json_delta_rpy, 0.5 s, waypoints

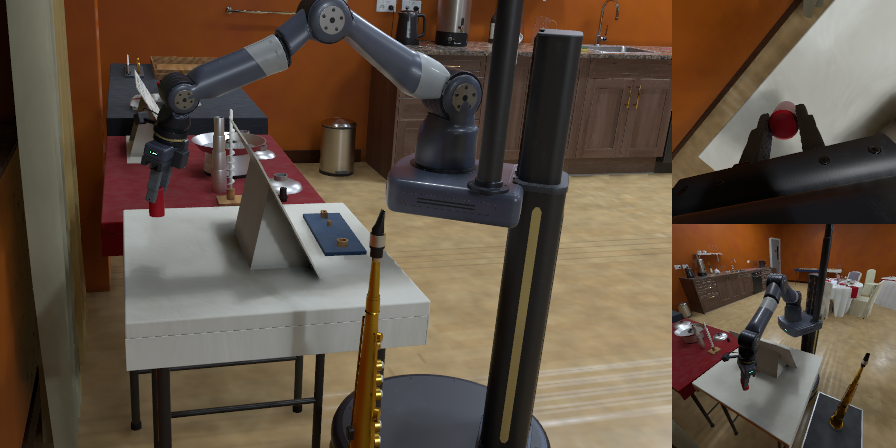R 601 406 160, 26 1 -97, 3 -100 0, 30. Base. Camera -177 1749 638, 26 -91 -33, -96 -29 5

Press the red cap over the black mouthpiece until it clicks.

{"arm": {"position": {"x": -127.4, "y": 137.7, "z": 57.1}, "rotation": {"roll": 0.2, "pitch": 0.1, "yaw": 0.0}, "grip": 0.00}, "base": {"forward": -0.2, "left": -0.1, "turn_left": 0.0}}
